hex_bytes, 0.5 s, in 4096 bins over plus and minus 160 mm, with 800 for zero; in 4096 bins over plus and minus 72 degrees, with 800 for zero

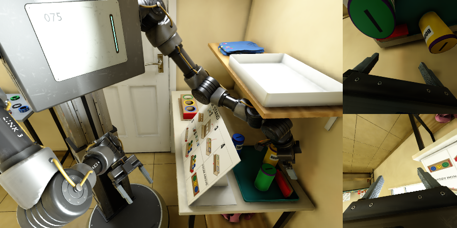R -124 605 375, 60 64 -49, 64 0 77, 91. L 470 564 460, 55 83 -6, 39 -20 90, 109. Base. Camera 700, -1 57 82, 100 1 0

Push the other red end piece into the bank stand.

8008008008008008002BE9D269F96383E9F6597014800800800
